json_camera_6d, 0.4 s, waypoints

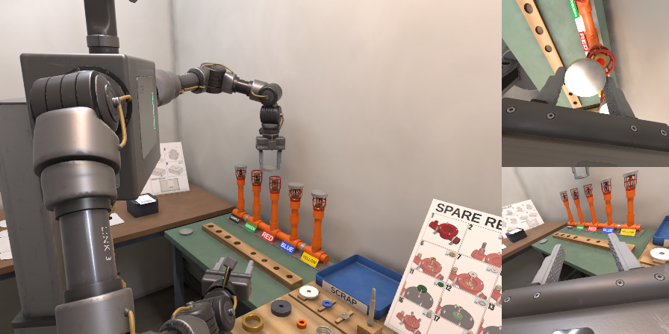R -38 256 931, 19 -25 95, 98 5 -18, 66. L 76 -1 1424, -1 97 25, 99 -2 12, 58. Base. Camera 668, 1 -97 -25
{"right": {"position": [-0.038, 0.256, 0.931], "rotation": [0.006, -0.966, -0.258, 0.982, 0.055, -0.182], "gripper": 0.066}, "left": {"position": [0.076, -0.001, 1.424], "rotation": [-0.117, -0.249, 0.961, 0.993, -0.021, 0.116], "gripper": 0.058}, "base": [0.000, 0.000, 0.000]}

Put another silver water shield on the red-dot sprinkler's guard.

{"right": {"position": [-0.038, 0.255, 0.931], "rotation": [0.005, -0.966, -0.258, 0.982, 0.054, -0.183], "gripper": 0.066}, "left": {"position": [0.101, 0.008, 1.441], "rotation": [-0.117, -0.253, 0.960, 0.993, -0.028, 0.114], "gripper": 0.048}, "base": [0.000, 0.000, 0.000]}
